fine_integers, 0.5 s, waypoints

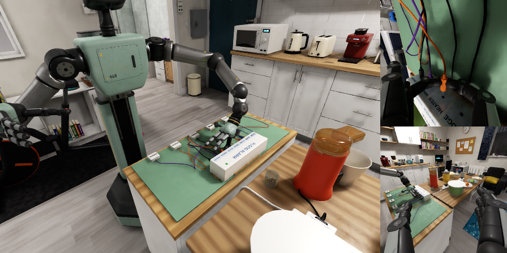R 467 -364 381, 71 69 -15, 71 -70 8, 126, tips 0 -75 145, 23 74 147, 0 74 147, -23 74 147. L 602 210 40, 9 -69 -71, 3 72 -69, 5, tips 0 13 128, 23 -89 140, 0 -10 130, -23 -78 145. Base. Camera 1065 -334 624, -66 53 -53, 64 77 -4
46687,-36396,38071,-19111,-8667,-16877,12610,0,-7532,14509,2303,7363,14674,0,7364,14674,-2303,7363,14674,60205,21038,3995,-146,28240,-11421,477,0,1260,12810,2303,-8877,14022,0,-987,13021,-2303,-7784,14479,0,0,0

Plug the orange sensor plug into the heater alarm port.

46705,-36411,38061,-19106,-8675,-16888,12610,0,-7529,14510,2303,7361,14675,0,7361,14675,-2303,7361,14675,61202,21126,4046,-201,28337,-11410,0,0,-683,11387,2303,-8869,14039,0,2032,10500,-2303,-7790,14473,21,2,-2
